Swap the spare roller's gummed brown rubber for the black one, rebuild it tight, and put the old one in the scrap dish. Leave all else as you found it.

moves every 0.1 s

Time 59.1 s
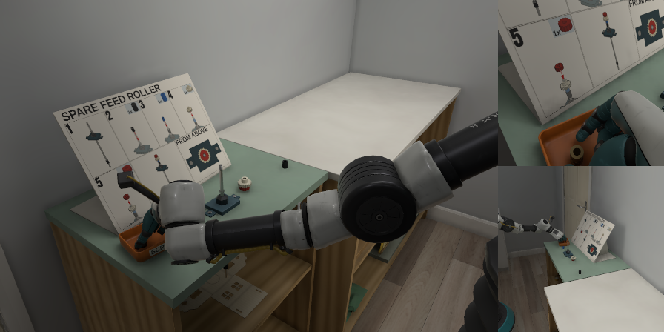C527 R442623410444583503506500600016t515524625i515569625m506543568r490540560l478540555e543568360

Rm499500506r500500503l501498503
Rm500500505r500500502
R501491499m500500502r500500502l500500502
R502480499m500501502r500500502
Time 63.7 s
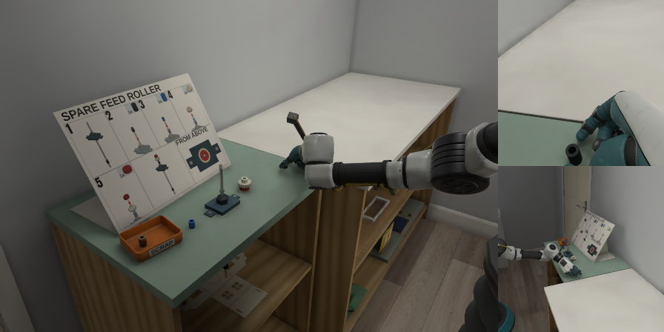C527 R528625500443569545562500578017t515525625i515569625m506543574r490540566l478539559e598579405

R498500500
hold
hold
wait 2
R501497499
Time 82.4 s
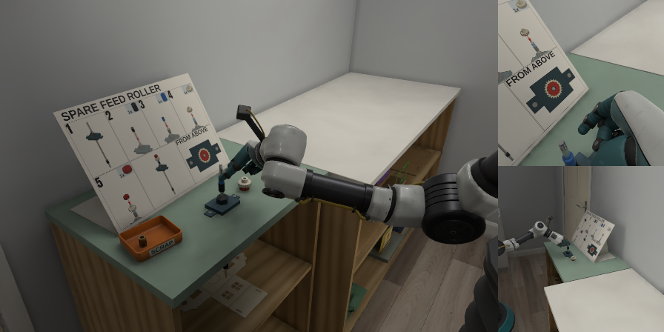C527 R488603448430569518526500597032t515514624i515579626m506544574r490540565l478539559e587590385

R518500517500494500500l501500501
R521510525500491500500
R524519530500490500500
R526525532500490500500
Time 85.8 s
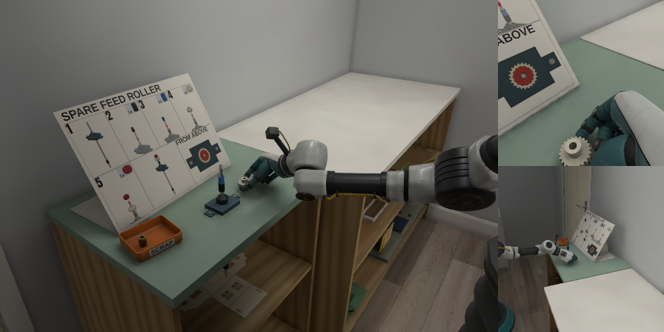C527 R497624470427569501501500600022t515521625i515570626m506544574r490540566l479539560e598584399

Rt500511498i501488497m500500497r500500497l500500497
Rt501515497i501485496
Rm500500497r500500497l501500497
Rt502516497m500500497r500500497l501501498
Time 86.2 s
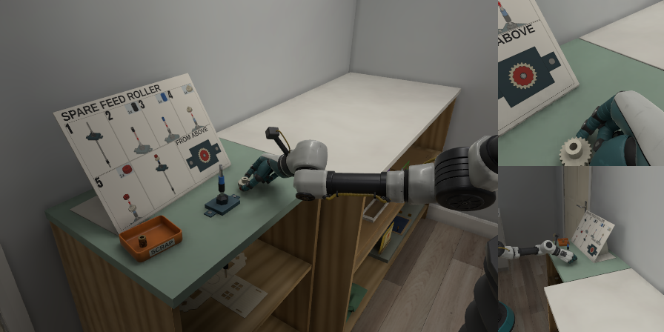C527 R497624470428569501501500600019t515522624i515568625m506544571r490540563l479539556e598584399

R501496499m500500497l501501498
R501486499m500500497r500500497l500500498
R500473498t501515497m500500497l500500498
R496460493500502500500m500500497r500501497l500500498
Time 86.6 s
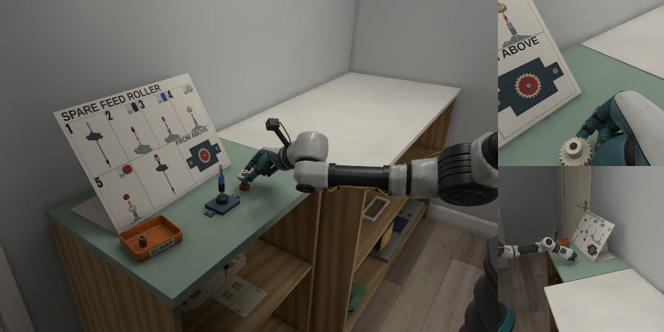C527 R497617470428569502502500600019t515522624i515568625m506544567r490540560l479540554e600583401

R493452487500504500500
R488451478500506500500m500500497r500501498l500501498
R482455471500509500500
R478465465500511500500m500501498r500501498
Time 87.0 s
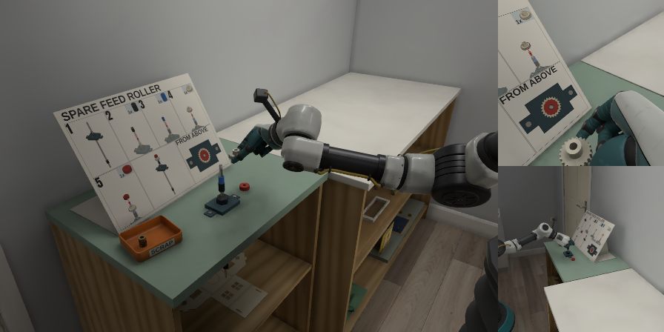C527 R491598460428569510513500599019t515522624i515568625m506544564r490541557l478541552e597583400

R477474463500512500500
R481486469500510500500
R487496479500506500500t500515496i503486496r499501499l500501499
R494507489500503500500
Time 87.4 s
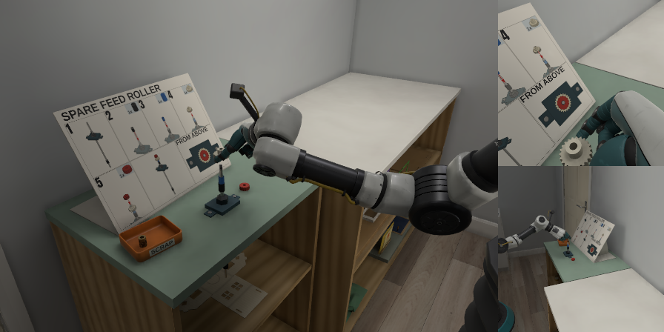C527 R484594449430569519525500597020t515522624i515569625m506545563r490542556l478542551e582587387

R499512496
R501509499
hold
hold
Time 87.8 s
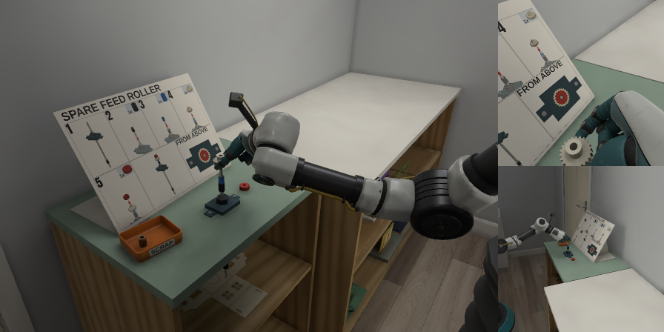C527 R484597449430569519526500597020t514522624i516569625m506545563r490543556l478542551e582588385

R500498498
hold
R500499499
R500500500t502515497
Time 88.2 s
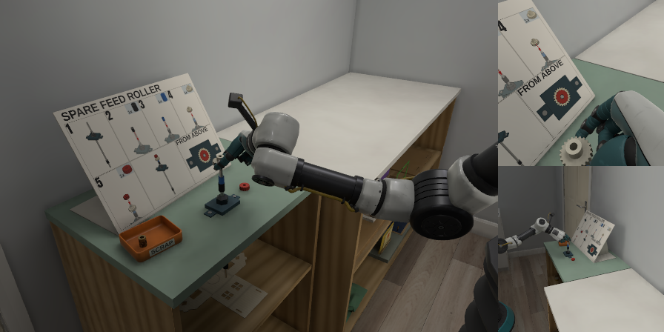C527 R483598449430569519526500597020t514522624i516569625m506545563r490543556l478542551e581588385

R500502500
R501503499
R501503499
R501503500
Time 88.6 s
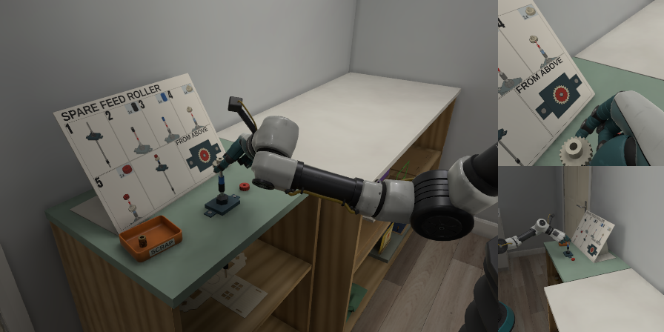C527 R483600449430569519526500597020t514522624i516569625m506545563r490543556l478542551e582588384

R501503500
R502503500
R501502499t503515497i501486497
R501501499
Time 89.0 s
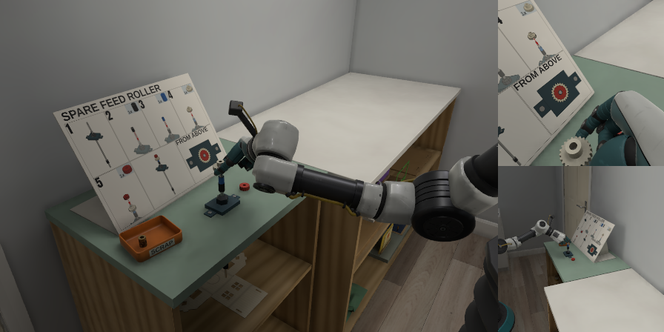C527 R483602449430569519526500597020t515522624i516569625m506545563r490543556l478542551e582588384

R500500497
R500501497
R500501498
R501501499
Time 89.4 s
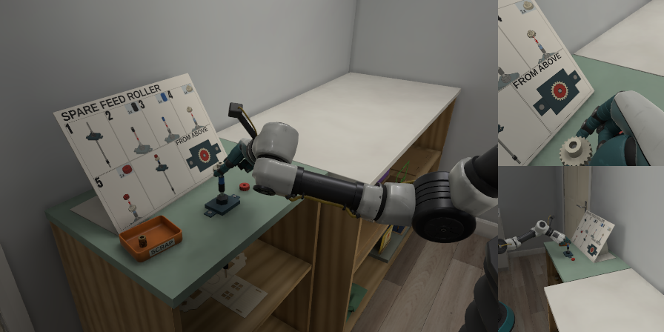C527 R483603449430569519526500597019t516523624i515569626m506545563r490543556l478542551e582589384

hold
hold
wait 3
R501497499
hold
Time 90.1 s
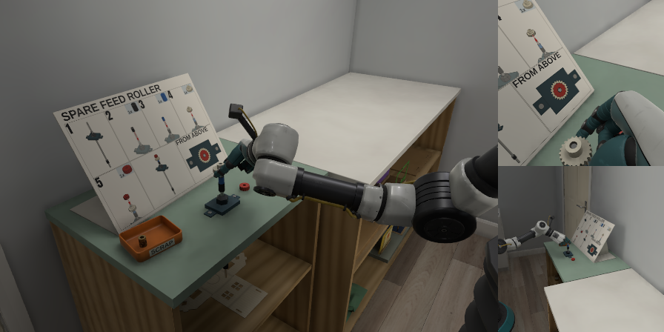C527 R483603449430569519526500597019t516523624i515569626m506545563r490543556l478542551e582589384

Rt500514497i502485496
hold
hold
R501503499
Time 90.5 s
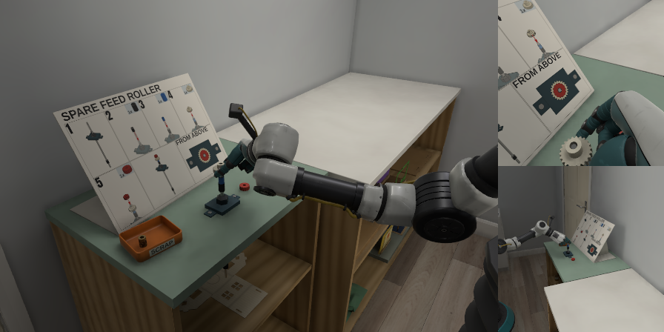C527 R483603449430569519526500597019t516523624i515569626m506545563r490543556l478542551e582589384

R501508499
R501508499
R501503499
hold
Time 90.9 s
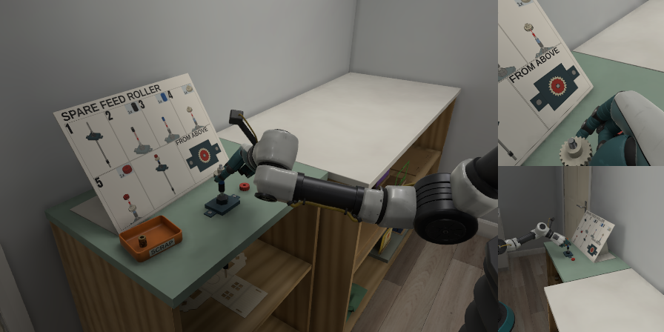C527 R483606449430569519526500597019t515523624i515569625m506545563r490543556l478542551e583589383

hold
Rt500511498i501488497
Rt500504499i500496499
Rt500499500i500501500
Rt500497500i500503500
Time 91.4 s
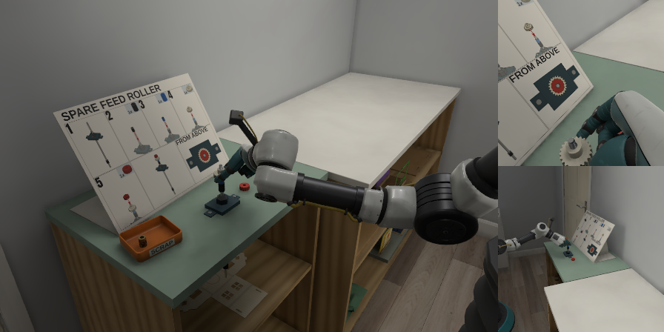C527 R483606449430569519526500597021t515521624i514570625m506545563r490543556l478542551e583589383

Rt500495500i500505500
Rt500495500i501507500m500499505r500500503l500498504
Rt500498500i501505500m500500506r500499503l500499503
Ri500502500m500500506r500498507l501498506
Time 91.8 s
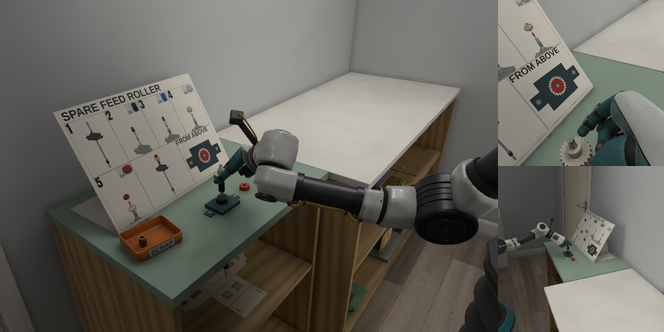C527 R483606449430569519526500597029t515517624i515577626m506544567r490542558l478541553e583589383

R501497498m500500506r500499503l501500503
R505489497m500499505r500500502l500500503
R511481496m500499504r500500502l500500502
R515479497500499499500
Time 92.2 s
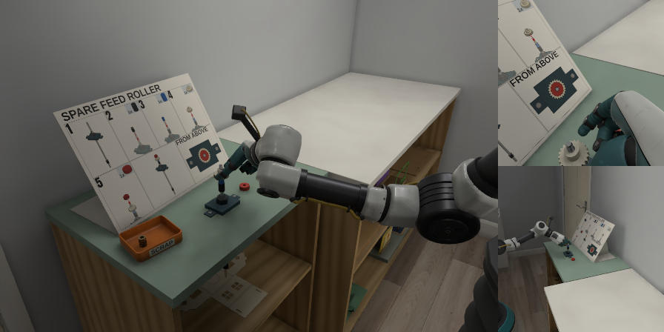C527 R485602448430569519526500597028t515517624i515577626m506543573r490541562l478540557e585589384

R515483498500498497500r500500502
R512486501501495495500r500500502l501500501
R508489504502493493500r500500502
R500491506501493493500
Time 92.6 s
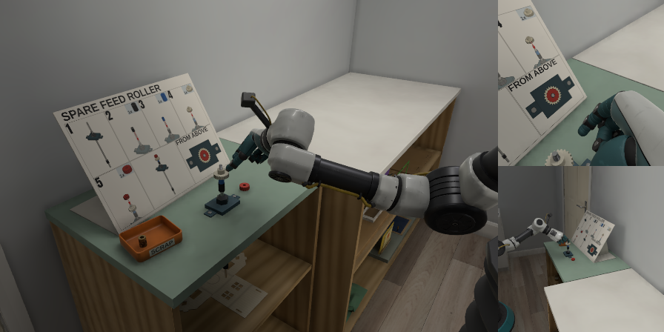C527 R491597449434573515519497598028t515517624i515577626m506543574r490541565l479540559e589588389

R494492507501495494500l500499501
R495495505r500499501
hold
hold
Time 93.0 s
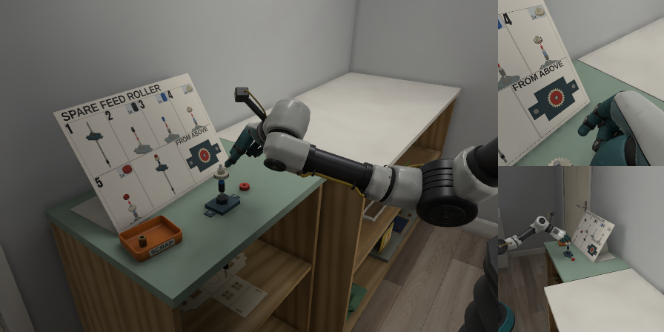C527 R489596451437577513515496599028t515517624i515577626m506543574r490540566l478539560e587586391

R501497498
hold
Rt500497501i501504501m500500505
Rt500488501i501514501m499503520
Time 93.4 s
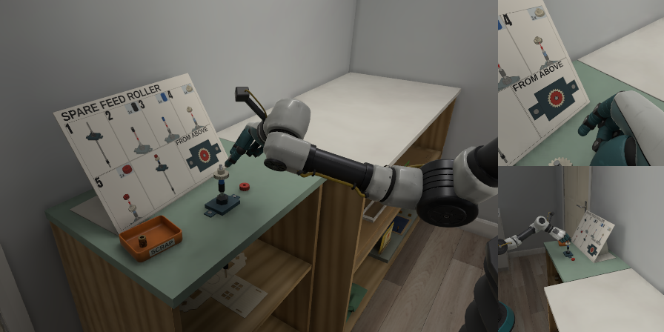C527 R489596451437577513515495599029t515517624i515578626m506543575r490540566l478539560e587586391

Rt500478501i504520501m498524542
Rt500475498i504522498m498555544
Rt500482497i506515497m500554529
Ri506508498m502540509
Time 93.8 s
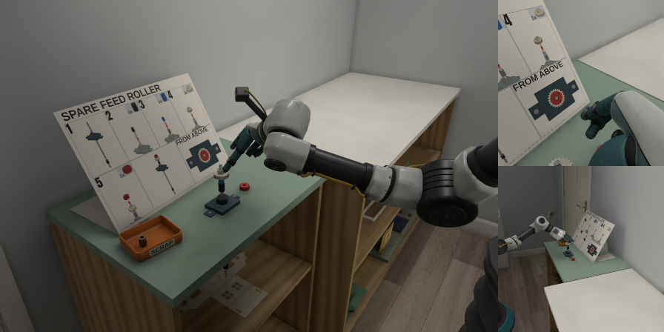C527 R489596451437577513515495599089t515491624i520601626m504589625r490540566l478539560e587586391

Rm502517500
Ri502504499
hold
hold
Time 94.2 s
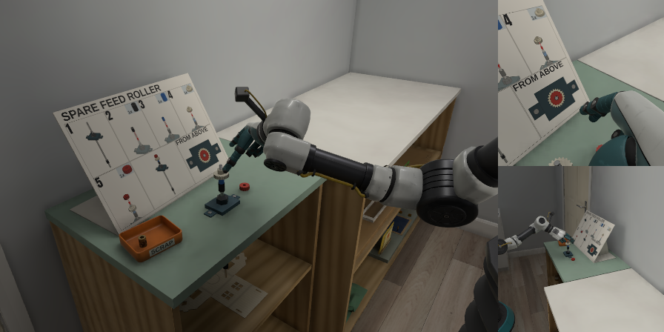C527 R489596451437577513515495599096t515488623i524606624m506606625r490540566l478539560e587586391

R501500502500497497500t500508501i500496501m500495500
R502502505501494493500t500517501i500486501m500487500
R503504509502491490500t500516501i500486501m500487500
R504507511502489488500t500513500i500489500m500488500
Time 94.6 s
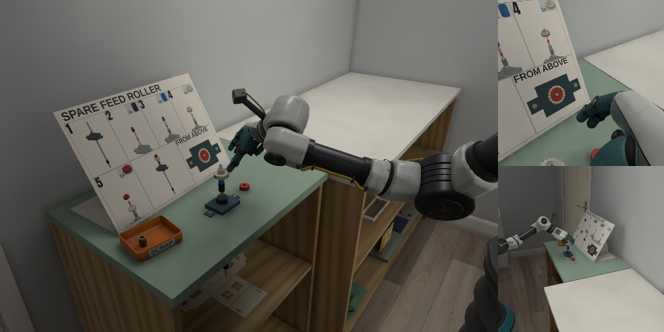C527 R490598454445583508504493600074t515504624i524592626m506593625r490540566l478539560e587585394

R504508512502488487500t500514500i500489500m500488500
R504508511502487487500t500514500i500489500m500488500
R504509511502487487500t500507500i500489500m500488500
R504510512502488487500t500503500i500495500m500495500
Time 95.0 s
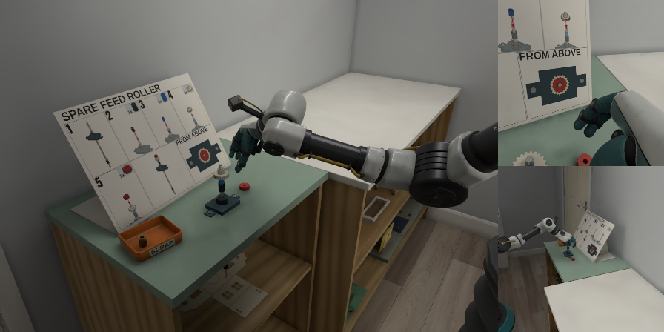C527 R492603459462593501483492598048t515516624i524579626m506579625r490540566l478539560e586581398

R503511512502488486500t500502500i500495500m500495500
R503512511503487486500t500498500i500499500m501500500
R504514511503487486500t500503500i500497500m500497500r500500499l501500499
R504515511502488487500t500502500m500498500r500501500l501500500
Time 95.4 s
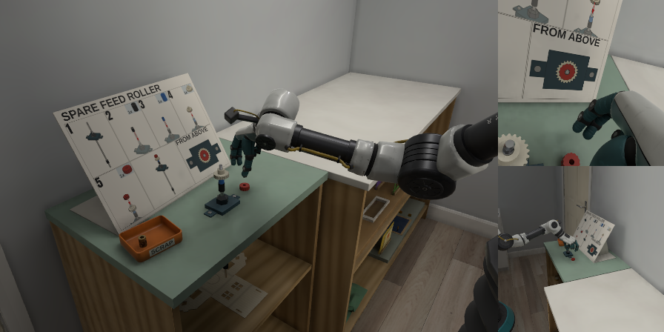C527 R494610465482598499463495593044t515517624i524576626m506576625r490540566l479539559e581578400

R503515510502488487500t500505500i500497500
R503514509502489488500t499500500i500499500m501500500r500500501
R503511507502491491500m500500501
R502507504502494494500t500499500m500500501
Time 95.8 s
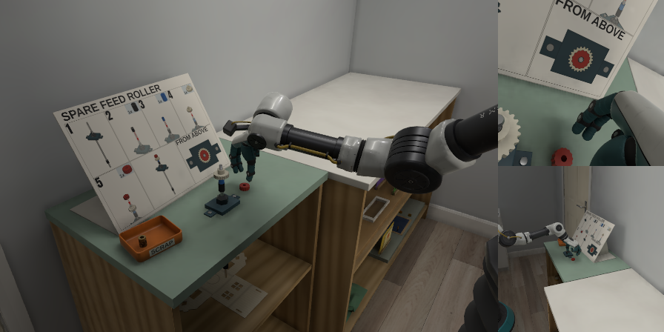C527 R496617469498600499449500586041t515519624i524575626m506575626r490540566l479539560e575574401

R502502501501497497500m500499500
R501499499
hold
hold
R501507499m500501500
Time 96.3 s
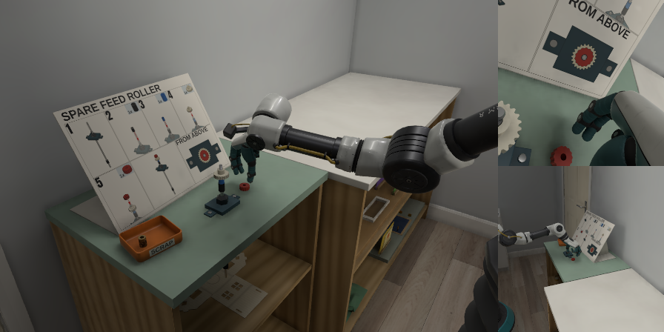C527 R496617469500600500448500585041t515519624i524575626m507574625r490540566l479539560e574574400

R501516498
R501519498
R501515499
R501508499
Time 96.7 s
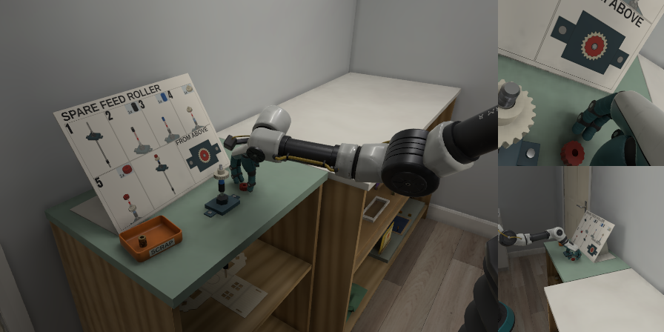C527 R496625469500600500448500585041t515519624i524575626m507575625r490540566l479539560e573575399

hold
hold
hold
Rt500505500i500494500m500495500
hold
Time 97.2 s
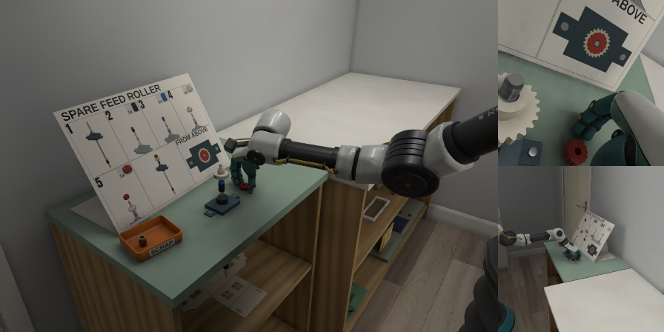C527 R496626469500600500448500585040t515519624i524574626m507574625r490540566l479539560e573575398

Rt500505500i500494500m500495500
Rt500504500i500494500m500495500
Rt500504500i500494500m500495500
Rt500504500i500494500m500495500
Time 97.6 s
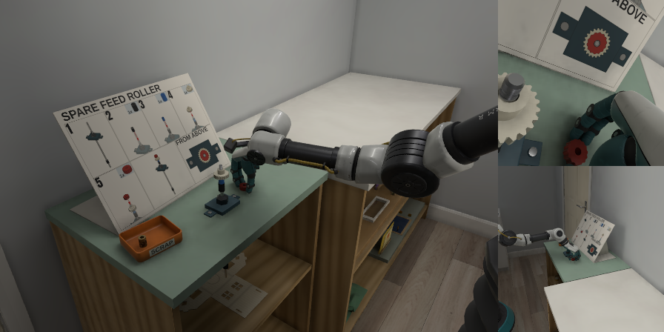C527 R496626469500600500448500585026t515525624i524565626m507567625r490540566l479539560e573575398

Rt500504500i500493500m500495500
Rt500499500i500499500m500495500
Ri500499499m500494500
Rt500506499i499495499m500499499
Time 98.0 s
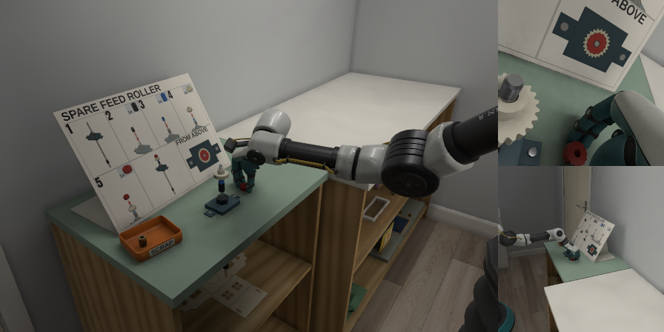C527 R496626469500600500448500585024t515524625i524563626m507562626r490540566l479539560e573575398

Rt501514497i499492498m500498498r500500497l500501498
Rt501515497l501500497
Rt501514496i499492497m499496498r500500497
Rt502514496i498491497m499495498r500500497l501500497
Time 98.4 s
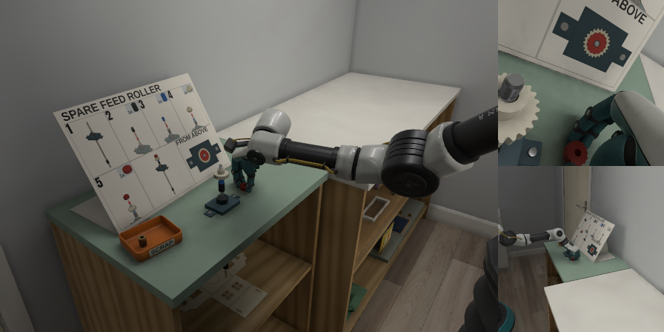C527 R496626469500600500448500585020t515527624i524561626m507563625r490540564l479539557e573575398

R501492498m499494498r500500497
R501481498t502514497m500494498r500500497l500500498
R499471496500496500500r500500497l500500498
R496467492500490500500t502515496i499490497l500500498
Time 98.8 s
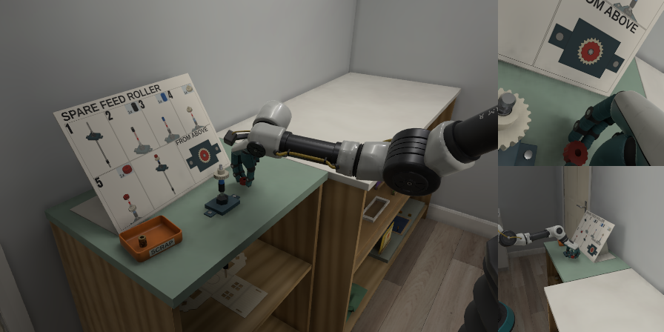C527 R496620468500600500446500584020t515527624i524561626m506562625r490540560l479539554e575575400

R494467489500486500500r500501497l500501498
R493471487500483500500t502516496l500501498
R492474486500482500500i498490497
R492475486500482500500r500501499l500501499
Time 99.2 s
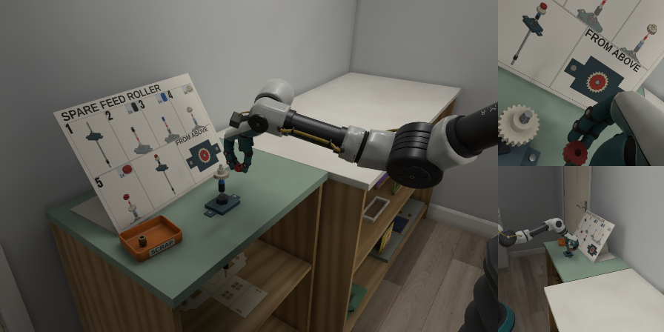C527 R493608464500600500428500569020t515527624i525561626m506563625r490541557l479540552e577573403

R491476486500482500500l500501499
R492477486500482500500r499501499
R492478486500482500500
R492479486499482500500
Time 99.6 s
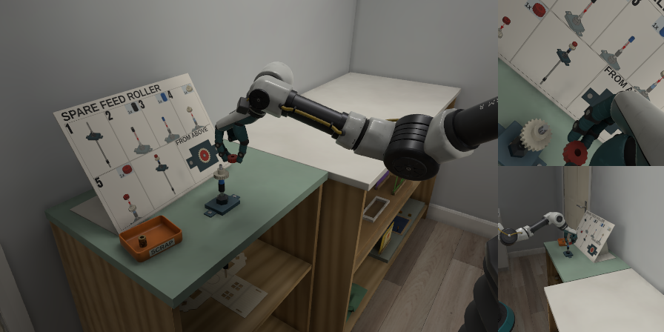C527 R489599458500600501412500547020t515527624i525561626m506563625r490542556l478541551e576570406

R492480486499482500500t502517496r500502499
R492480486500482501500
R493484486500482501500t502517495i497489496
R493489487500483500500m500494498
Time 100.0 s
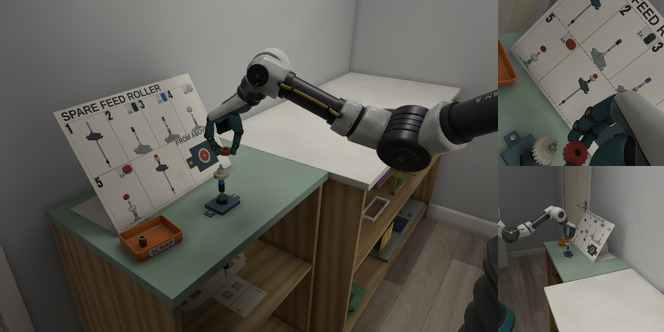C527 R485591452500600500402500521020t515527625i524561626m506563625r490543556l478541551e573566407

R494495489500486500500
R496501491499491500500t502518495
R499507494499495500500i498488496m500493497
R500512497
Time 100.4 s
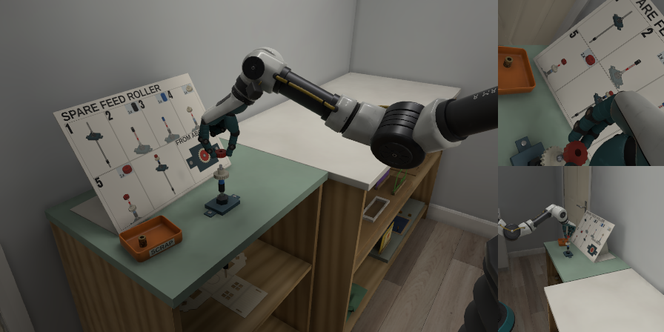C527 R482592449500600500400500506020t515527624i524561626m506563625r490543556l478541551e570565407

R501511499
R501504499
hold
hold
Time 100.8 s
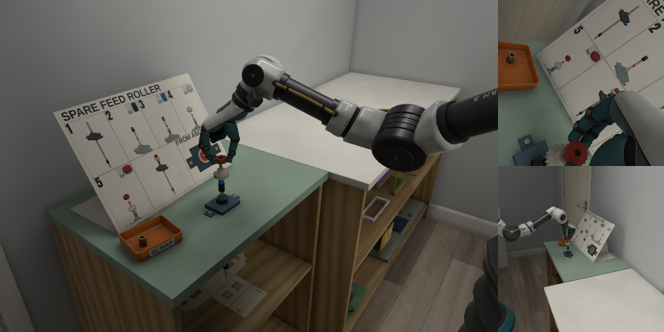C527 R482595449500600500400500506020t515527624i524561626m507562625r490543556l478541551e571566406

hold
R500499499
R499500499
R499501499
R501502499
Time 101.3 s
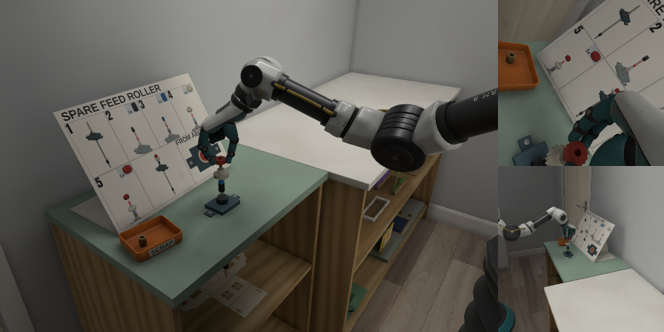C527 R482596449500600500400500506020t515527624i524561626m507562625r490543556l478541551e570566406

R501503499
R501503499
R501503499
R501503499
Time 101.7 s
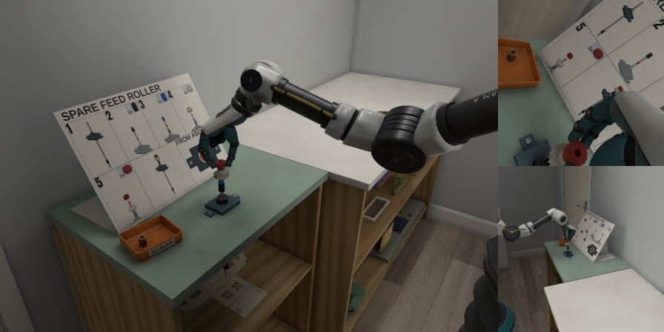C527 R482598449500600500400500506020t515527625i524561626m507562625r490543556l478541551e570566405

R501498499m499495498
hold
hold
hold
hold
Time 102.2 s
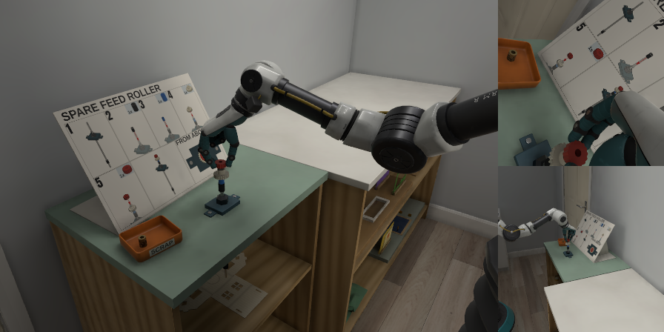C527 R482598449500600500400500506020t515527624i524561626m506562625r490543556l478541551e570566405

hold
R501498499501517500500
R501498499501534500500
R501498499500541500500
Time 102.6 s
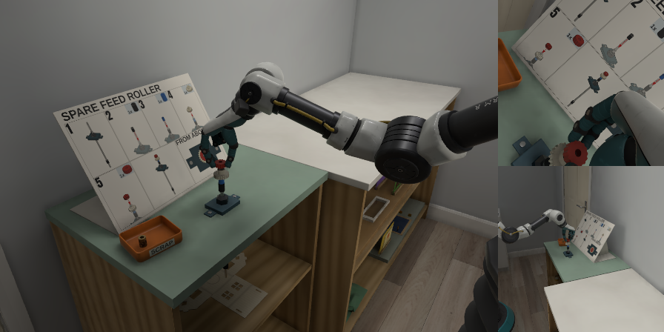C527 R482598449500600500407500537020t514527624i524561626m506562625r490543556l478541551e571570402

R501499499500542500500
R501499499501542500500
R500498499501542500500
R501498498500541499500
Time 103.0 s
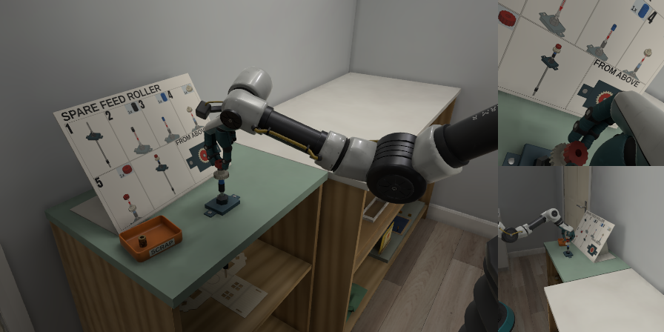C527 R482598449500600500446500584020t514527624i524561626m506563625r490543556l478541551e564574392

R501498498500538499500
R501498498501524500500
R501498498501509500500t505518495i498487496
hold
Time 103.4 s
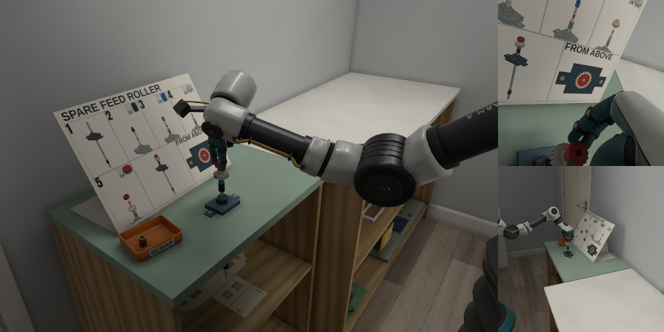C527 R482598449500600501473499596020t514527624i524561626m506563625r490543556l478541551e557572387

hold
Rt503514497i498490497m500495499
Rt501505499i499497499m500498500
Rt500499500i500501500m500501500
Rt500497500i500503500m500503500
Rt500495500i500505500m500505500
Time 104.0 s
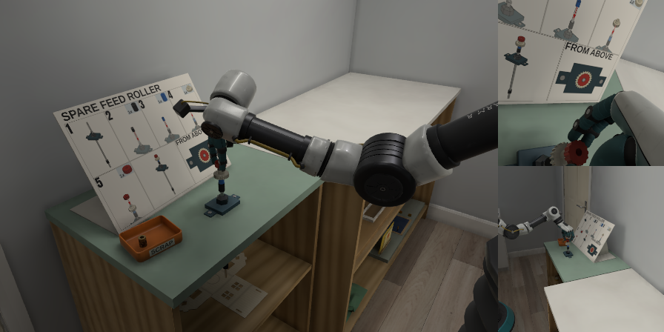C527 R482598449500600501473500596025t514525625i525564626m506566626r490543556l478541551e557572387

Rt501491500i500513499m500510500r500498504l500500503
Rt501495500i499510499l500499503
Rt501498500i499506500m500504500r500498507l501498506
Rt500501500i499500500r500500504l500499504
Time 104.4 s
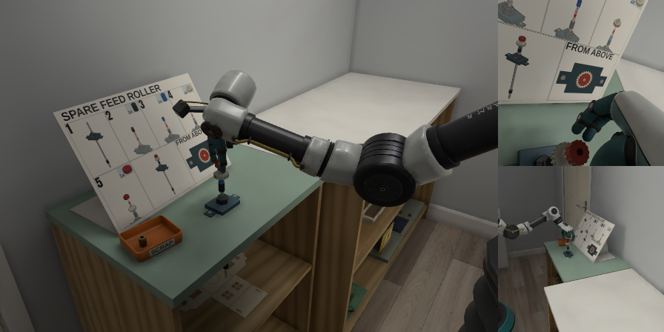C527 R482598449500600500473500596040t515519625i524574626m506574626r490541561l478540556e557572387

Rr500500504
R501498499500496500500t500501500r500500502l500500502
R501499499499477500500r500500502
R501499499499457500500r500500502
